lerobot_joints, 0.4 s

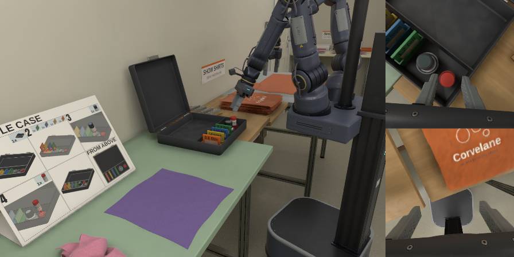R joints -45 26 -9 105 -16 60 46, 375 -14 211, 6 0 -100, -1 -100 0, 97. L joints -16 8 -34 140 -84 27 107, 327 360 110, 28 34 -90, 78 -63 1, 39. Torso joints 569. Base. Camera -459 1364 514, 68 -63 -37, -69 -72 -4
{"right_j1.pos": -45.5, "right_j2.pos": 26.1, "right_j3.pos": -9.3, "right_j4.pos": 105.1, "right_j5.pos": -16.3, "right_j6.pos": 59.9, "right_j7.pos": 46.2, "right_grip.pos": 88, "left_j1.pos": -15.6, "left_j2.pos": 7.9, "left_j3.pos": -34.0, "left_j4.pos": 139.6, "left_j5.pos": -84.2, "left_j6.pos": 26.8, "left_j7.pos": 107.4, "left_grip.pos": 35, "t1.pos": 568.8, "forward.pos": 0.0, "left.pos": 0.0, "turn_left.pos": 0.0}

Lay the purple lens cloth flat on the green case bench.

{"right_j1.pos": -49.1, "right_j2.pos": 39.3, "right_j3.pos": -10.1, "right_j4.pos": 94.1, "right_j5.pos": -19.7, "right_j6.pos": 53.9, "right_j7.pos": 52.8, "right_grip.pos": 76, "left_j1.pos": -17.4, "left_j2.pos": 1.9, "left_j3.pos": -30.2, "left_j4.pos": 136.4, "left_j5.pos": -59.3, "left_j6.pos": 32.8, "left_j7.pos": 71.8, "left_grip.pos": 38, "t1.pos": 568.7, "forward.pos": 0.2, "left.pos": 0.0, "turn_left.pos": 0.0}
